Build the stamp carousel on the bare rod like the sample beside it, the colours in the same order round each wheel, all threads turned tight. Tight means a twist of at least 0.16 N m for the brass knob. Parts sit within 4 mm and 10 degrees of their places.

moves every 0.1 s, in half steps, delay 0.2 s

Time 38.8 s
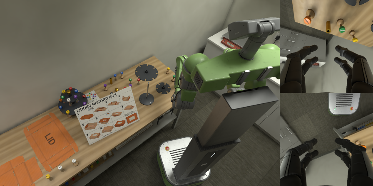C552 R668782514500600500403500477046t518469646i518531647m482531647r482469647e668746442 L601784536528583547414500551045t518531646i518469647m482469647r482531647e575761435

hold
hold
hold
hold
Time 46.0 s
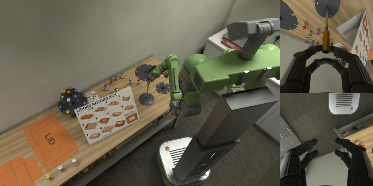C552 R668782514500600500403500477046t518469646i518531647m482531647r482469647e668746442 L522760491440579514478500403014t518514645i518484646m482495642r482505642e571756422

hold
L501514497
L501534497
L501564497
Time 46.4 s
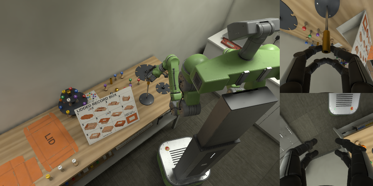C552 R668782514500600500403500477046t518469646i518531647m482531647r482469647e668746442 L522762491440579514478500402014t518514645i518484646m482495642r482505642e571757421

L501588497
L501602497
L502608496
L503610498
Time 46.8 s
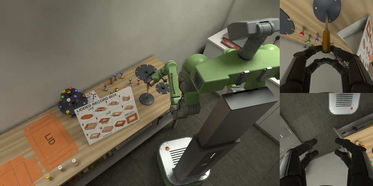C552 R668782514500600500403500477046t518469646i518531647m482531647r482469647e668746442 L522779491440579513478500402014t518514645i518484646m482495642r482505642e573762414

L503608498
L502594496
L502574496
L502546496
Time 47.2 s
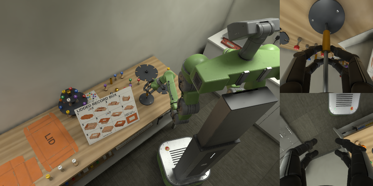C552 R668782514500600500403500477046t518469646i518531647m482531647r482469647e668746442 L522799491440579513478500402014t518514645i518484646m482495642r482505642e574764409

L502524499500500500500
hold
hold
L502500496
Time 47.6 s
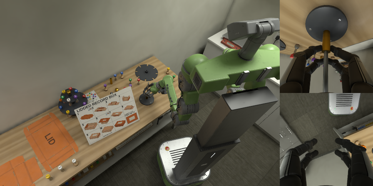C552 R668782514500600500403500477046t518469646i518531647m482531647r482469647e668746442 L522808491440579513478500402013t518514645i518484646m482495642r482505642e574765407

hold
Lt500478489i500533482m500522486r500478486
Lt500492497i500512496m500508496r500492496
Lt500501500i500500501m500500501r500500501
L501500497t500501500i500499500m500499500r500501500
Lt500501500i500499500m500499500r500501500
Lt500502499i500499499m500499499r500501499
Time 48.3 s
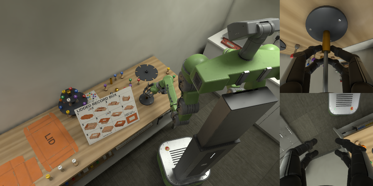C552 R668782514500600500403500477046t518469646i518531647m482531647r482469647e668746442 L522808491440579513478500402018t518516646i518482647m482493643r482507643e574765407

Lt500506500i500495500m500492501r500508501
Lt500508500i500492499m500487502r500513502
Lt500505501i500494500m500487503r500513503
Li500498501m500491503r500509503
Lt500501501i500500501m500494502r500506502
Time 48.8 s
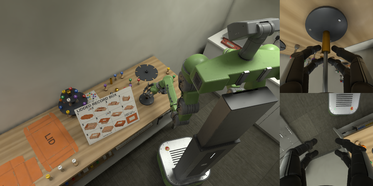C552 R668782514500600500403500477046t518469646i518531647m482531647r482469647e668746442 L522808491440579513478500402028t518522646i518477646m482486644r482514644e574765407

Li500501500
hold
hold
L511494495t500505500i500495500m500494500r500506500
L525488494t500508500i500492500m500492500r500508500
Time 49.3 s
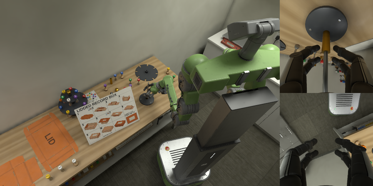C552 R668782514500600500403500477046t518469646i518531647m482531647r482469647e668746442 L522808491440579513478500402033t518524647i518476647m482476646r482524646e574765407

L544478491t500506500
L558468492500502500500
L567466510501508502500
L572470535501516502500
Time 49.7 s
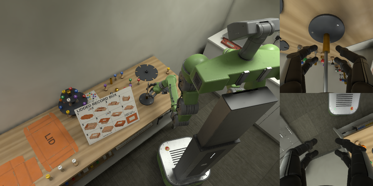C552 R668782514500600500403500477046t518469646i518531647m482531647r482469647e668746442 L529805490440579514478500402047t518531647i518469647m482469647r482531647e573764405

L564480571501526502500
L548492600500534504500
L518502619502538503500
L489512625502540503500
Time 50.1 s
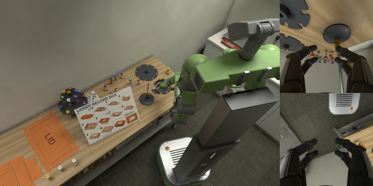C552 R668782514500600500403500477046t518469646i518531647m482531647r482469647e668746442 L542800500441577523464500407048t518532647i518468647m482468647r482532647e572764409

L469518628504540502500
L461518630505540504500
L459518630505540504500
L458518628507540503500
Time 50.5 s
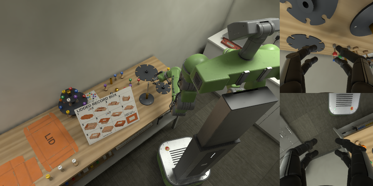C552 R668782514500600500403500477046t518469646i518531647m482531647r482469647e668746442 L539803531448575541437499422048t518532647i518468647m482468647r482532647e572764429

L458518625506540501500
L462518616506536501500
L468512588506528501500
L477506557506520501500
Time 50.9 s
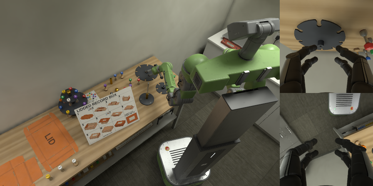C552 R668782514500600500403500477046t518469646i518531647m482531647r482469647e668746442 L533807555458573554420499439048t518532647i518468647m482468647r482532647e569762443

L488502526503510501500
hold
hold
hold
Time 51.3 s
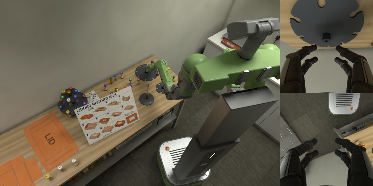C552 R668782514500600500403500477046t518469646i518531647m482531647r482469647e668746442 L529809567464572560414500449048t518532647i518468647m482468647r482532647e565758453

L494514506500504500500t500497500i500503500m500503500r500497500
L489532516500510500500t500496499i500505499m500505499r500495499
L485544521500512500500t500487497i500518496m500518496r500482496
L483544522502510499500t500499500i500501500m500501500r500499500
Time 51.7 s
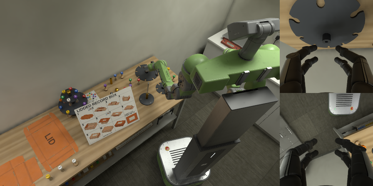C552 R668782514500600500403500477046t518469646i518531647m482531647r482469647e668746442 L528812568466572561412500452043t518529647i518470646m482471646r482529646e564757455

L487536517502510499500i500497501r500503501
L491524513500508500500m500493502r500507502
hold
L500500500
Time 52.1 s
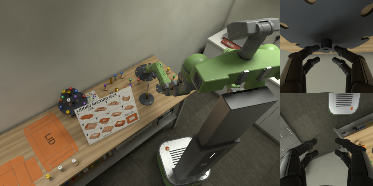C552 R668782514500600500403500477046t518469646i518531647m482531647r482469647e668746442 L526820572471572563409500458038t518527646i518473646m482474646r482526646e562754460

hold
hold
hold
hold
Lt500494500i500505500m500506500r500494500
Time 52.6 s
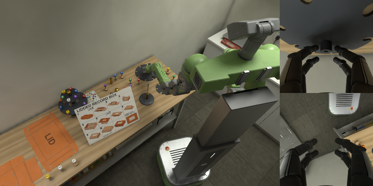C552 R668782514500600500403500477046t518469646i518531647m482531647r482469647e668746442 L526821573471572563409500458040t518528647i518472646m482472647r482528647e561753461

L501500497t500489500i500510500m500511500r500489500
Lt500488500i500511500m500512500r500488500
L501498497t500489500i500511500m500511500r500489500
Lt500495498i500508497m500507497r500493497
Lt500484491i500525488m500521489r500479489
